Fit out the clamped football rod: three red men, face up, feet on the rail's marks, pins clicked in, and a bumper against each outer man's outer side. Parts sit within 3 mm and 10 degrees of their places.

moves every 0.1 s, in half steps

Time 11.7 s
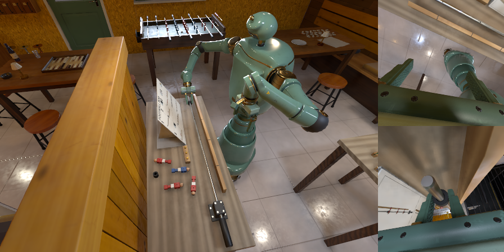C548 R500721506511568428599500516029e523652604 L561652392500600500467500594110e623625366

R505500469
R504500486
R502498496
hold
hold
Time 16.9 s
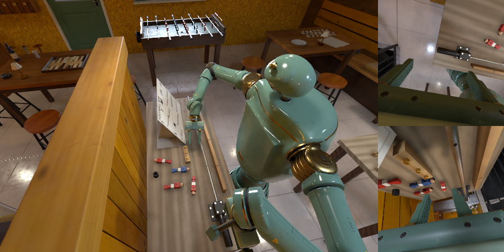C548 R505706398498569428600500498044e536644500 L530652277500600500484500599110e587625242

hold
hold
hold
hold
hold
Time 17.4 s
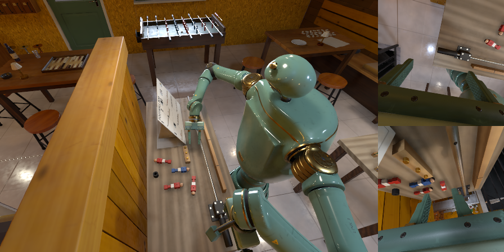C548 R505706398498569428600500498044e536644499 L530652277500600500484500599110e586625241

hold
hold
R510500494504496505496
R522500483509490511500
R539502463516480518500
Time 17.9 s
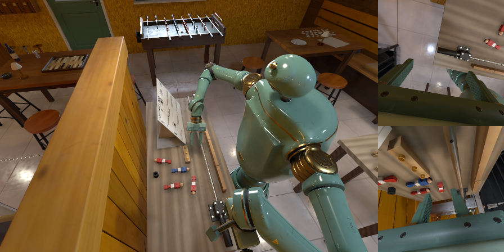C548 R509706395498572431600506504040e534644498 L530652277500600500484500599110e586625241

R548504442522470526500
R527504418528460532500
R492504403533452535500e391484370
R445504416536446532500e401456360
R405502443536444529500e429442371
